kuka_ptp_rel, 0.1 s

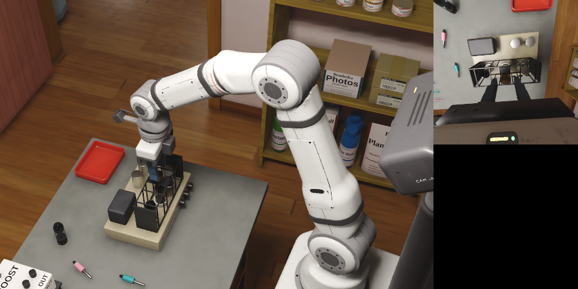R joints 8 18 112 0 50 -14, 526 -61 1012, 0 0 -100, 11 -99 0, 36. Torso joints 507. Base. Camera -14 794 2162, 28 -62 -73, -91 -41 0

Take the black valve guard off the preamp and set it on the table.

PTP_REL {A1 0.04, A2 0.56, A3 0.32, A4 0.02, A5 -0.89, A6 -0.05}
GRIP(34.8)
